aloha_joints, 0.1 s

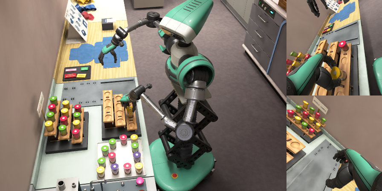R joints 90 86 -79 130 -112 69 -132, 439 -293 253, 0 0 -100, 100 -1 0, 69, tips 15 4 124, 21 89 126, 4 89 125, -13 89 122, -28 89 109. L joints 24 36 -34 129 50 -81 -6, 368 51 123, -1 1 -100, -50 87 1, 38, tips 16 -19 125, 24 -71 125, 7 -73 125, -10 -43 56, -22 -42 51. Torso joints 299. Base. Camera 564 1362 1297, -16 -76 -63, -97 23 -2
[0.411, 0.626, -0.592, 2.250, 0.877, -1.414, -0.099, 0.39, 0.016, -0.019, 0.125, 0.024, -0.071, 0.125, 0.007, -0.073, 0.125, -0.010, -0.043, 0.056, -0.022, -0.042, 0.051, 1.576, 1.509, -1.383, 2.266, -1.959, 1.213, -2.303, 0.72, 0.015, 0.004, 0.124, 0.021, 0.089, 0.126, 0.004, 0.089, 0.125, -0.013, 0.089, 0.122, -0.028, 0.089, 0.109, 0.299, 0.000, 0.000, 0.000]

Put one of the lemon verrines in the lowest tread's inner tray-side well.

[0.398, 0.634, -0.591, 2.257, 0.867, -1.396, -0.105, 0.24, 0.017, -0.032, 0.123, 0.023, -0.064, 0.125, 0.007, -0.068, 0.124, -0.010, -0.042, 0.056, -0.022, -0.042, 0.051, 1.576, 1.509, -1.383, 2.267, -1.959, 1.213, -2.302, 0.72, 0.015, 0.004, 0.124, 0.021, 0.089, 0.126, 0.004, 0.088, 0.125, -0.012, 0.089, 0.122, -0.028, 0.091, 0.109, 0.299, 0.000, 0.000, 0.000]
